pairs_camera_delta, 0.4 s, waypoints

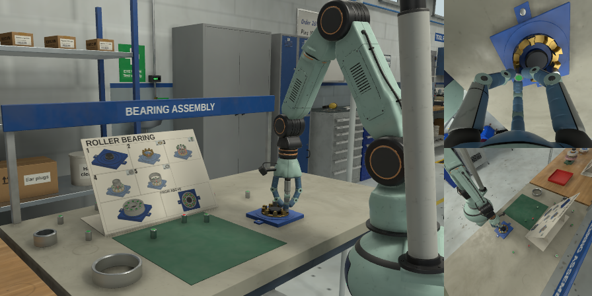R 206 177 1284, -1 99 17, 12 -16 98, 13, tips 0 -13 146, 13 8 146, -12 7 146. Base. Camera 1327, 1 -99 -17

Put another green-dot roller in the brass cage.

position x=+0 y=+7 z=+1 rotation rx=+0.1 ry=+0.0 rz=+0.0 grip=-12 thumb thumb_x=+0 thumb_y=+9 thumb_z=-5 index index_x=-12 index_y=-9 index_z=-7 middle middle_x=+11 middle_y=-6 middle_z=-6 | base forward=+0 left=+0 turn_left=+0.0
